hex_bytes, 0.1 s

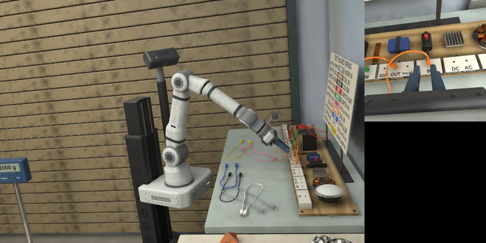R 404 606 1642, 70 71 -12, -20 2 -98, 20. Base. Camera 1534, -3 25 97, 99 12 0

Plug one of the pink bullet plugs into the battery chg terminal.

7D67656CF8B87B1938C3D800800800
